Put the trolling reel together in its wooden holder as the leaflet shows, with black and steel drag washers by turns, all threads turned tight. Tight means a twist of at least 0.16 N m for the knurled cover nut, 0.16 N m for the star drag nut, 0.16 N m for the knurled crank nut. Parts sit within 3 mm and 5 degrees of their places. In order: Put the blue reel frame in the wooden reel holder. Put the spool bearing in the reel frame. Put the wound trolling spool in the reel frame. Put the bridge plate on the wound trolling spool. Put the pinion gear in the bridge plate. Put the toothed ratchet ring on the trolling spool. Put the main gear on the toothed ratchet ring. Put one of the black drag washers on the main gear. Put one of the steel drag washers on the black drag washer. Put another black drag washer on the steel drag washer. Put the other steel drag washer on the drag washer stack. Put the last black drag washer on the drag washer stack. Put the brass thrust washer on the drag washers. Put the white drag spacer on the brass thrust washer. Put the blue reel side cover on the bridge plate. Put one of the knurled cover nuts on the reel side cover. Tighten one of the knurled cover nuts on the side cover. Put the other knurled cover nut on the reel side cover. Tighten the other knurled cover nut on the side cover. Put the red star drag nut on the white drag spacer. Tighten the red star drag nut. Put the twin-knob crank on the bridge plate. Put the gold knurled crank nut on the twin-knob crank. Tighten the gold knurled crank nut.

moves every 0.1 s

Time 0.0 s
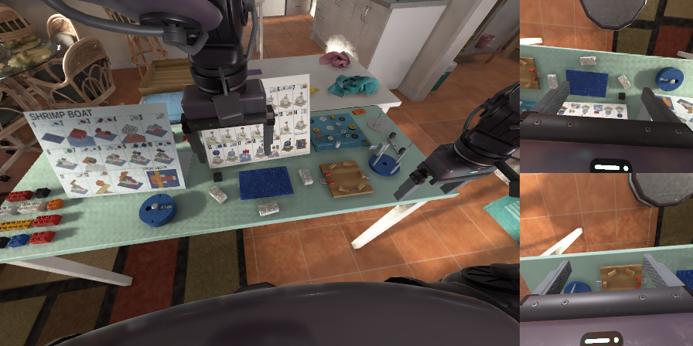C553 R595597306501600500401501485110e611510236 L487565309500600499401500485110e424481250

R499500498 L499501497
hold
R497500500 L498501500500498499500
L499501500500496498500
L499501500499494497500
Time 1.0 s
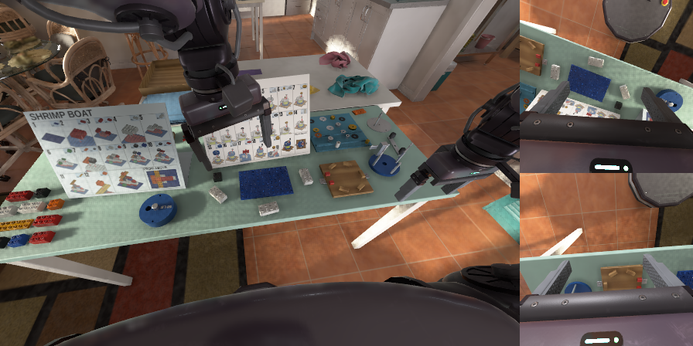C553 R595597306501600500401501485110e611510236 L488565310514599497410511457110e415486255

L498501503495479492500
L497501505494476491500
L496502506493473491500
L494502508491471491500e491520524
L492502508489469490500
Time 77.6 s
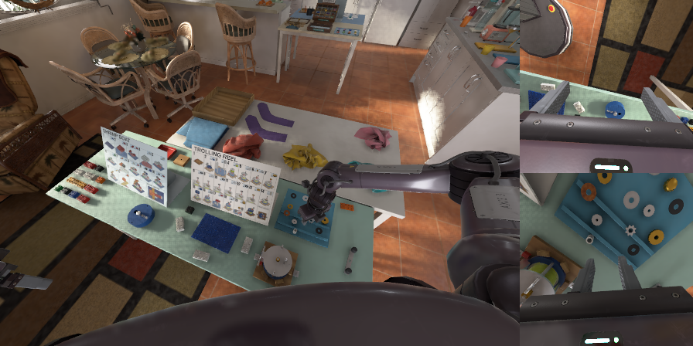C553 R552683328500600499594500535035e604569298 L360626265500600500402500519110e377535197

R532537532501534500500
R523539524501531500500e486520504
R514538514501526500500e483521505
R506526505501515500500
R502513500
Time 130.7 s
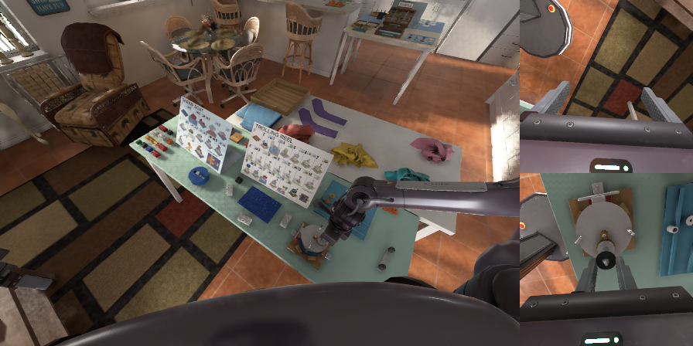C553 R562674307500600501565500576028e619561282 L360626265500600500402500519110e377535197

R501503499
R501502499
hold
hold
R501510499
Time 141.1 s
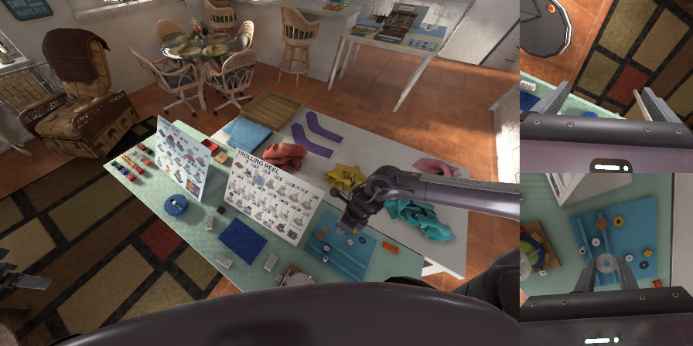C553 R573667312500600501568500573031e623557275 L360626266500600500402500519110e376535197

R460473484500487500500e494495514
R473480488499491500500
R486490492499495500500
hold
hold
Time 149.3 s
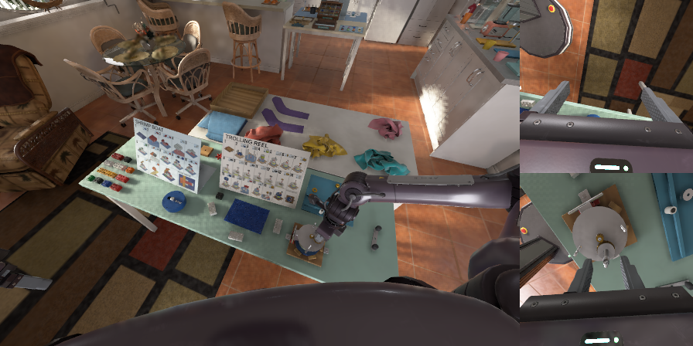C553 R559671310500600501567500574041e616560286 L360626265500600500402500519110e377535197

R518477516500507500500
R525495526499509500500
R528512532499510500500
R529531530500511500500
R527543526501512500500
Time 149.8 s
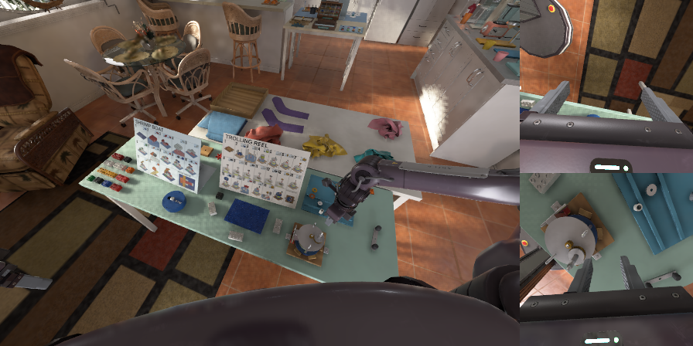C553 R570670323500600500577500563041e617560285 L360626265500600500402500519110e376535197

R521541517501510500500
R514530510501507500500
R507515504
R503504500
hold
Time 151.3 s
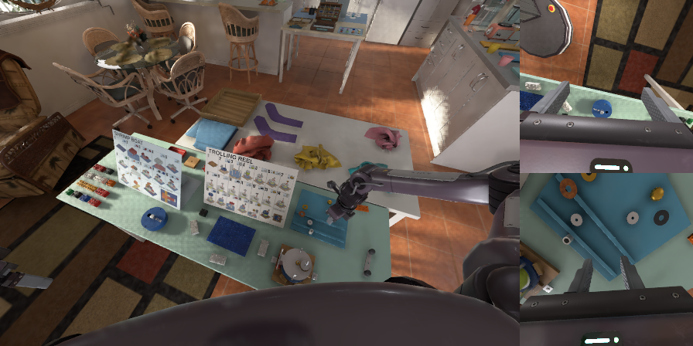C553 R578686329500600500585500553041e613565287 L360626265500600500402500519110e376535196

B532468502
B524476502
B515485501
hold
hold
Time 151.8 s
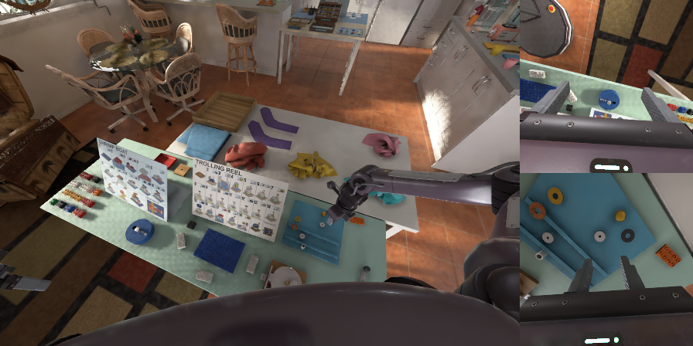C553 R577686328500600500585500553041e612565286 L360626264500600500402500519110e375535194

hold
hold
hold
hold
hold
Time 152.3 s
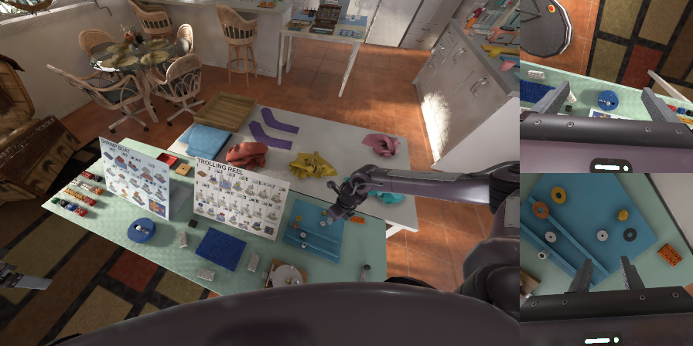C553 R578686330500600501585500553041e614565288 L360626265500600500402500519110e377535197

hold
hold
hold
R505504504500502500500
R511511511500504500500
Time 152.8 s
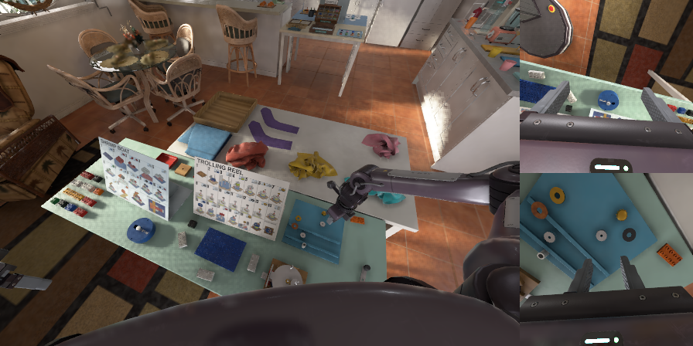C553 R579687331500600501586500552041e613566289 L360626265500600500402500519110e377535197

R517517517500505500500
R520521521500507500500
R518523517500507500500
R512523511500506500500
R506518505
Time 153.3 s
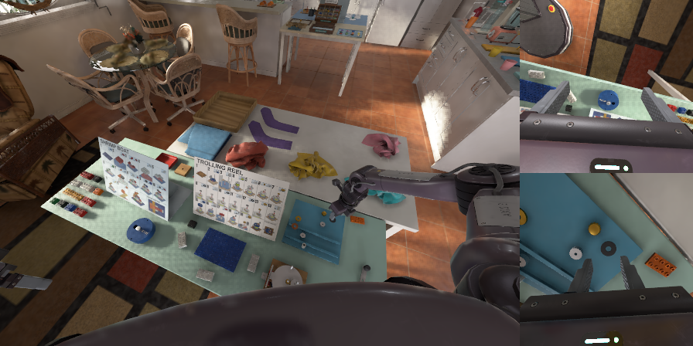C553 R587698339500600500591500541041e606573293 L360626265500600500402500519110e376535196

R502510501501501500500
R500504499
hold
hold
hold
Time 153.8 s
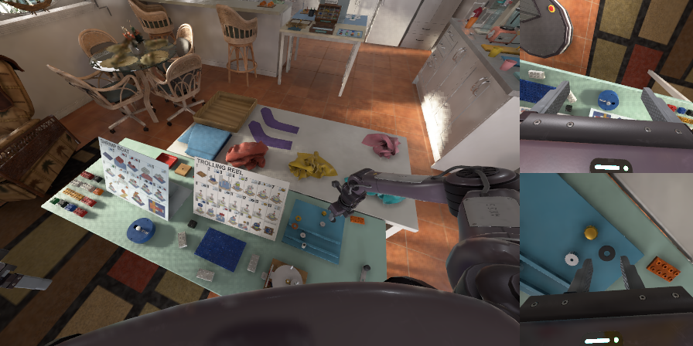C553 R587701340500600500591500541041e605575294 L360626265500600500402500519110e377535196

R501505500
R501511500500501500500
R500515500
R501515500500501500500
R501513499
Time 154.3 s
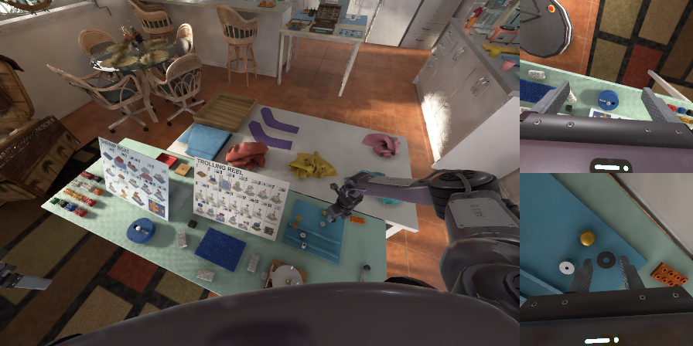C553 R587708340500600500592500539041e601579295 L360626265500600500402500519110e377535196

R501510499
R500505499
hold
R500500499
R501500499500500500484
hold
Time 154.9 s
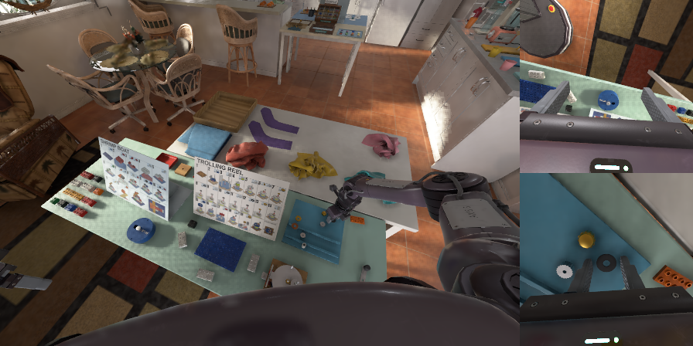C553 R587710340500600500592500539042e599581295 L360626265500600500402500519110e377535196

hold
hold
hold
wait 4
R500500499500500500496
hold
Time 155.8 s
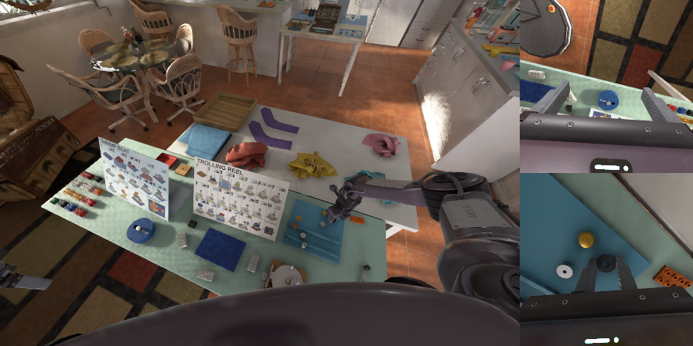C553 R587710340500600500592500539028e599581295 L360626265500600500402500519110e377535196

hold
R500484499
R500469499
R497461496500497500500
R491460489500493500500
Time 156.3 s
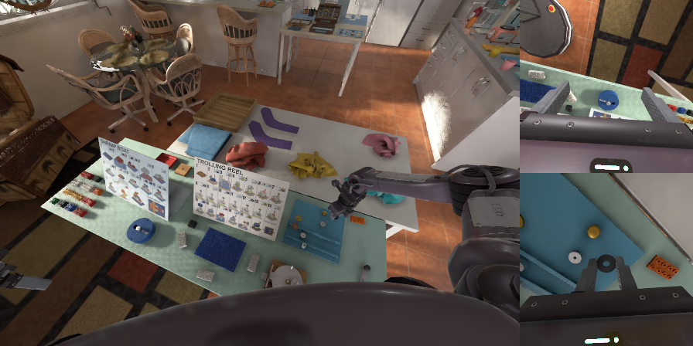C553 R586697339500600500591500542028e606574293 L360626265500600500402500519110e377535196

R481462481500491500500
R473467474500490501500
R468471470500489500500
R465475468499489500500e506489496
R465477468499490500500e501491501
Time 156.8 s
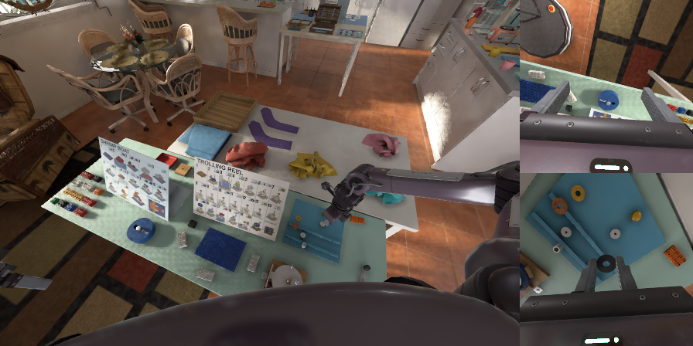C553 R570681324500600500581500559028e614564288 L360626265500600500402500519110e377535197

R468478470499491500500
R476482477500493500500
R484487484500495501500
R493493491
hold
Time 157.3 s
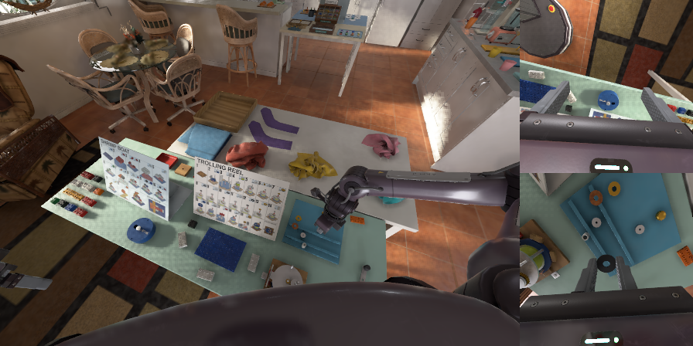C553 R560673315500600500575500567028e615562287 L360626265500600500402500519110e377535197

R501500500500500500500
hold
R500500499 B500501499
B496507492
B489519478
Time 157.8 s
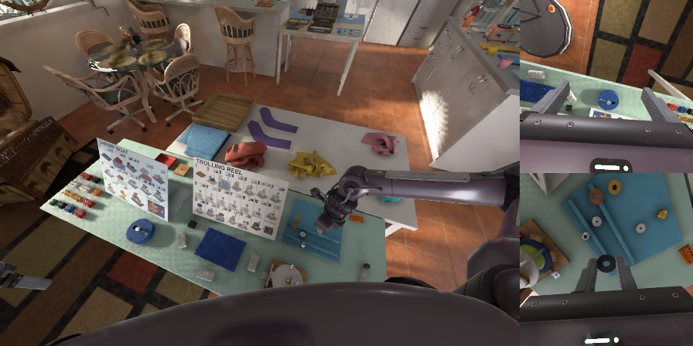C553 R559674315499600500574500567028e614562288 L360626265500600500402500519110e376535195

B482533464
B477543453
B474549448
B474549447
B476544452
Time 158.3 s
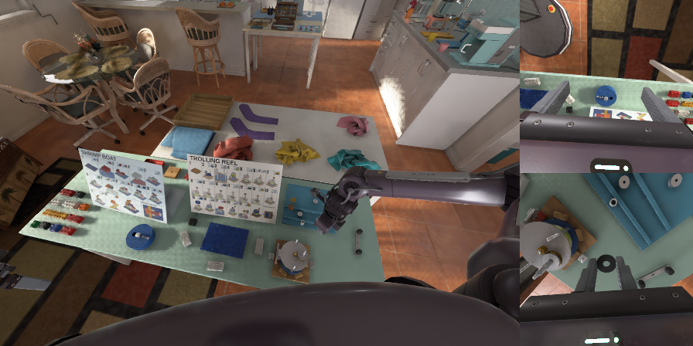C553 R560673316500600501574500567028e617562293 L360627266500600500402500519110e380535198

B481535461
B488523474
hold
hold
hold
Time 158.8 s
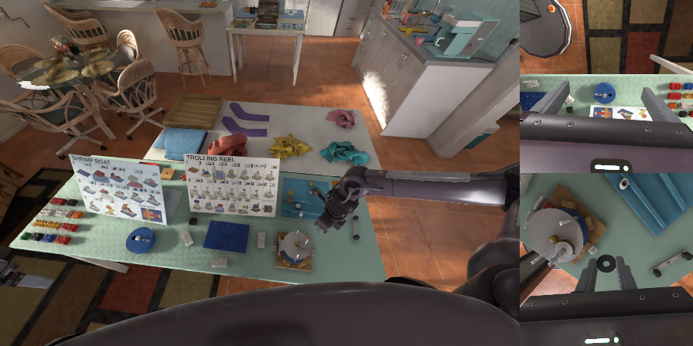C553 R561674316500600500575500567028e616562287 L361626266500600500402500519110e377536197

hold
hold
hold
hold
hold
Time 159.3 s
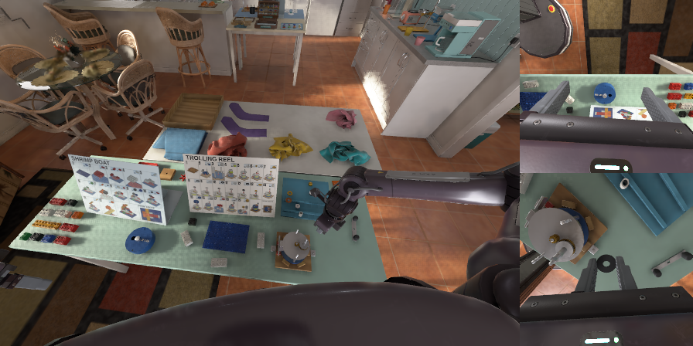C553 R560673316500600500574500567028e616562288 L360626265500600500402500519110e377535197

hold
hold
R495492493500497500500
R487483485500493500500
R478476478500490500500
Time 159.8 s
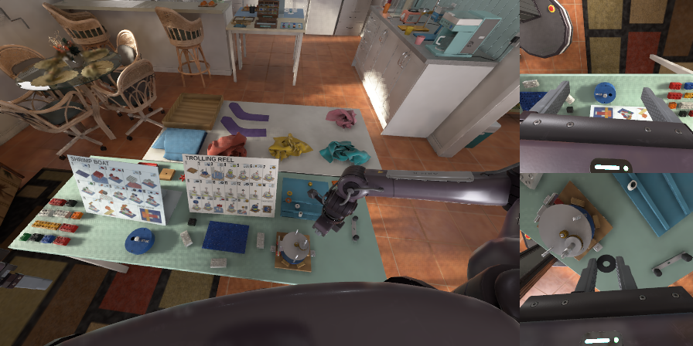C553 R556669311500600500570500572028e615561287 L360626265500600500402500519110e376535196

R472474473500488500500
R474482475500489500500
R481493482500492500500
R491502490499495500500
R498506496
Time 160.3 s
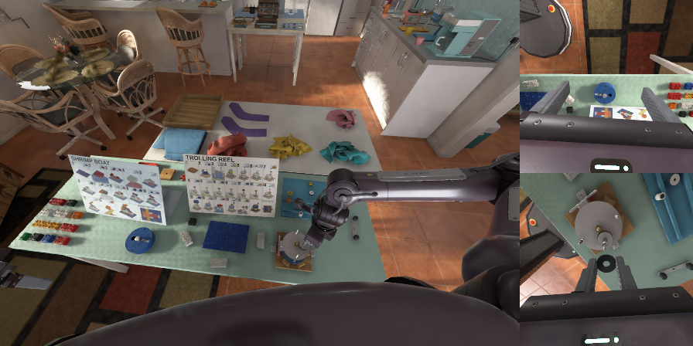C553 R546663302500600500558500582028e612561292 L360626265500600500402500519110e377535197

R501505499
hold
hold
hold
R497505501501500500500
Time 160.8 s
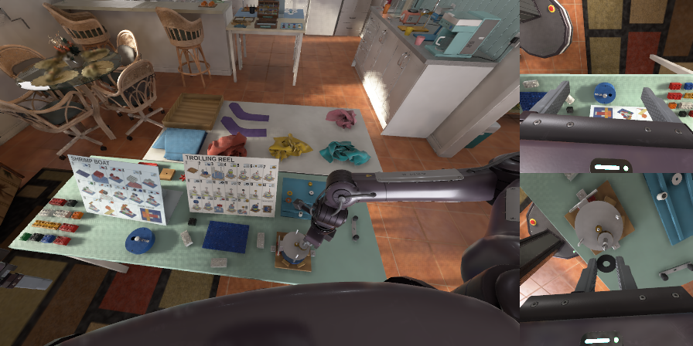C553 R545665302500600500558500582028e611562292 L360626265500600500402500519110e377535197

R493510503
R494512503
R497512502
R499509500
R501507499
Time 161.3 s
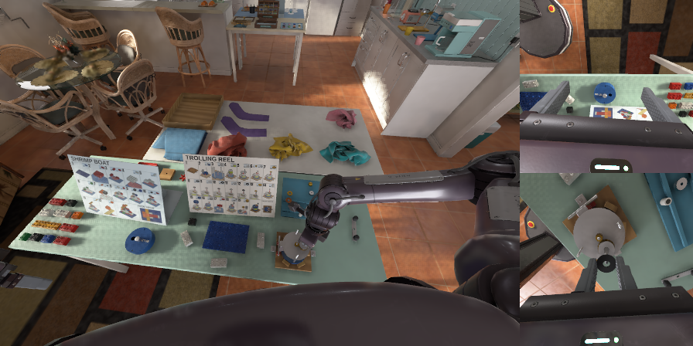C553 R543670304500600500558500582028e608565295 L360626265500600500402500519110e377535197

R501506499
R501505499
R501505499
R501506499
hold
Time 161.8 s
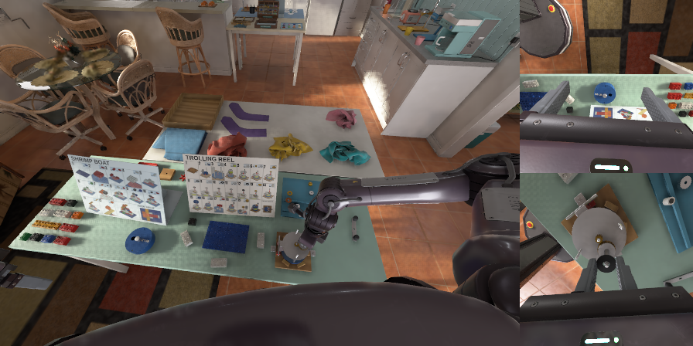C553 R543673304500600500558500582028e607567295 L360626265500600500402500519110e377535197

hold
R501499500
R501497500
hold
R501500500
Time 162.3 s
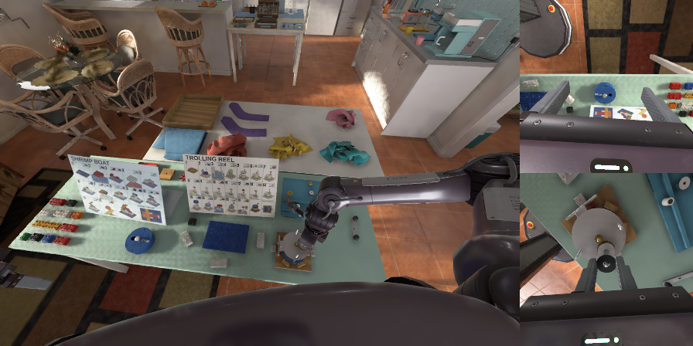C553 R543673304500600500558500582028e607567295 L360626265500600500402500519110e377535197

R501502499
R501503499
R501502499
hold
hold
R502502499
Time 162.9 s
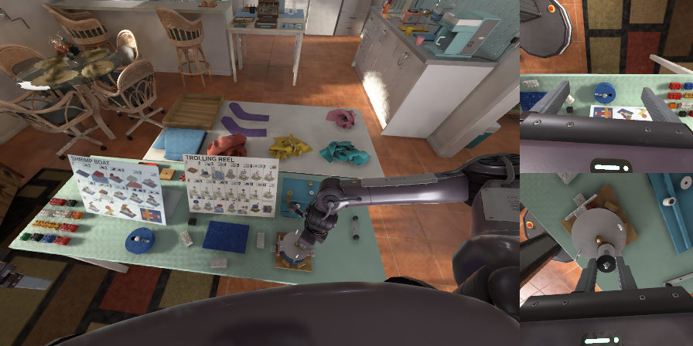C553 R543674304500600500558500582028e607567295 L360626265500600500402500519110e377535197

R502503499e496499503
R501503499
hold
R501501499
hold
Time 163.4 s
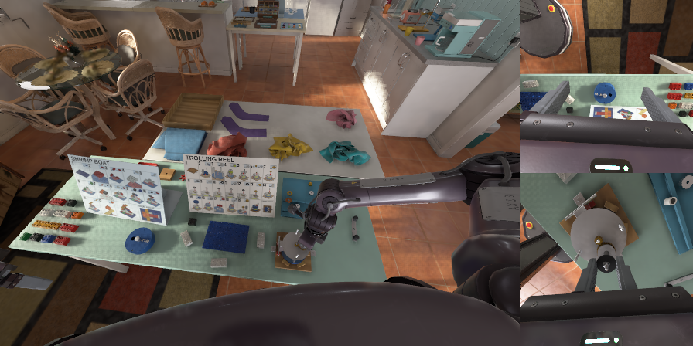C553 R543675304500600500558500582028e607567296 L360626265500600500402500519110e377535197

hold
hold
R501508500
R501517500
R501521499
R501520499
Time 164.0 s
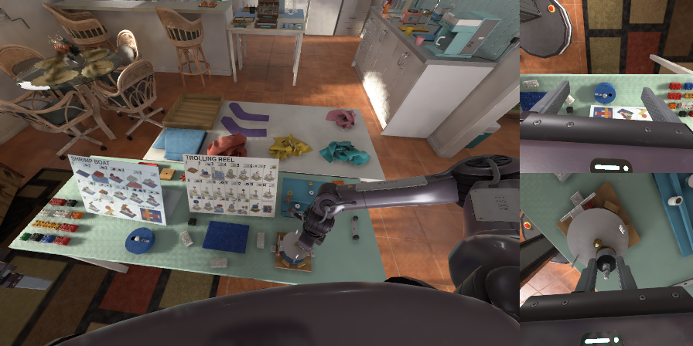C553 R543682304500600500558500582028e605570296 L360626265500600500402500519110e377535197

R501514499
R501507499500500500511
R501503499
hold
hold
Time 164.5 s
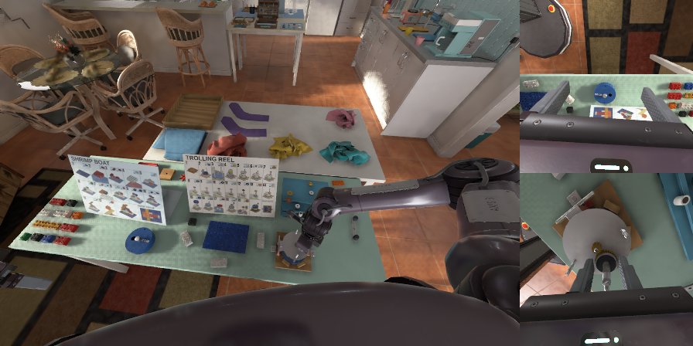C553 R543686304500600500558500582039e603572297 L360626265500600500402500519110e377535197

hold
hold
hold
R501487499
R501473499
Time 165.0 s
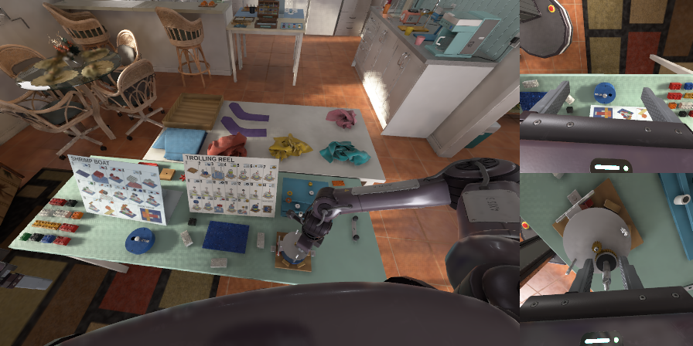C553 R543684304500600500558500582039e604571296 L360626265500600500402500519110e377535197

R501463499
R502460500500501500500
R506467507500507500500
R510477516500514500500
R516490528500520500500
